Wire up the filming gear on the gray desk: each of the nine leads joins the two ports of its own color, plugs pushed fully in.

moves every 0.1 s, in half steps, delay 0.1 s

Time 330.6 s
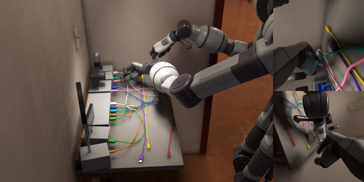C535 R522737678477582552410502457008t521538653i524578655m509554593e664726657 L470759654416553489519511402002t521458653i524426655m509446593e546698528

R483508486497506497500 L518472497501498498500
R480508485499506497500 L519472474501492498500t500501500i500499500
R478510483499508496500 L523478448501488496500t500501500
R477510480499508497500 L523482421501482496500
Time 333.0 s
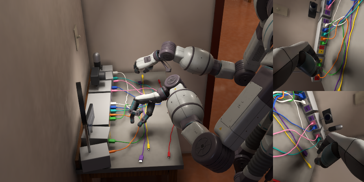C535 R498750658484579559401491485008t521538653i524578655m509554593e641739626 L491749538460572443588513455007t521462653i524422655m509446593e559707447

R492504493505502506500 L514510395504476499500e535488436
R494506494503502503500e502502494 L514512395504476499500e537486436
R492506491503504505500e501498503 L513512399504476499500e536482438
R492508493e503498509 L511510418504480499500e528484450
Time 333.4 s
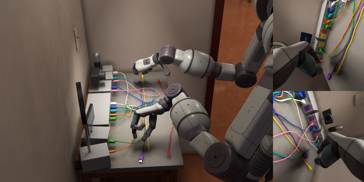C535 R496751657483577561402488487008t521538653i524578655m509554593e641740623 L495752515471575440595514472008t521463653i524421655m509446593e567705433

R494506494503502503500e503498511 L508508442503486499500
R497506497e502498507 L503504470
Re501500503 L501500490
hold
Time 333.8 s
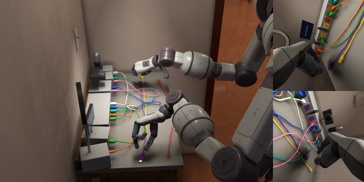C535 R495752656482576563402486489008t521538653i524578655m509554593e641739625 L496753504477576439597514480009t521463653i524421655m509446593e572702424

hold
R500518508508500502500 L497512503493498502500
R500540515514500502500 L498526506484498503500
R502560515518500502500 L500536506480498504500
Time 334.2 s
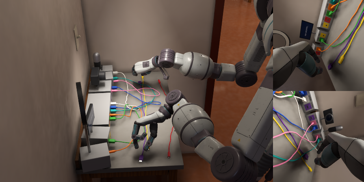C535 R495755657482574565402486488008t521538653i524578655m509554593e641739625 L496755505477574437597514480009t521463653i524421655m509446593e571702425

R500556513518500503500 L498532508482500505500
R501544503511500504500e513502492 L499530504489500503500
R502526492e507500504 L499526502
R502510486e503500503 L500520500
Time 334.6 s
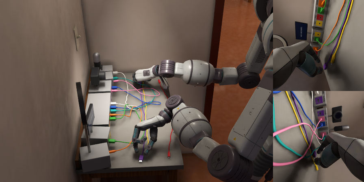C535 R495765659481566572402486487008t521538653i524578655m509554593e645740622 L496761506475566429597514479009t521463653i524421655m509446593e570707431

R502508480e502502492 L502520501
R500500479e500502492 L500514500
R497500482500496500500e501500498 L499514497
R497504491500492500500 L501516498
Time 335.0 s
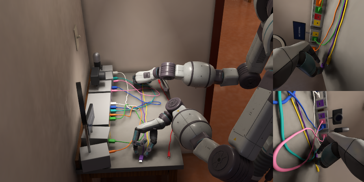C535 R495766655480566572402485487008t521538653i524578655m509554593e645740621 L496765505475566429597514479009t521463653i524421655m509446593e571708432

R493502496500490500500 L499512502
R494508498498492499500t501500500 L501512503
R496512499498494499500 L499512502
R498512499 L498512499
